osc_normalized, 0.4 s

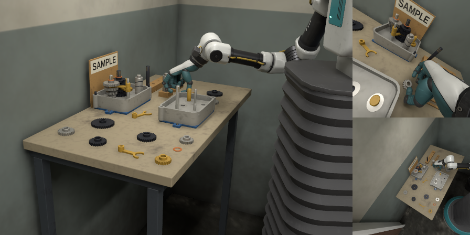R 457 -392 828, 7 17 -98, 92 -38 0, 18, tips 17 24 107, 17 70 108, 6 44 74, -10 40 66, -22 39 60. Base. Camera 461 963 1261, 0 -93 -36, -100 -1 4

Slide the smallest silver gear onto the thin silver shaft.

[0.006, -0.002, -0.053, 0.000, 0.000, 0.000, 0.62, 0.000, 0.000, 0.000, 0.000, 0.000, 0.000, 0.000, 0.000, 0.000, 0.000, 0.000, 0.000, 0.000, 0.000, 0.000, 0.000, 0.000, 0.000]
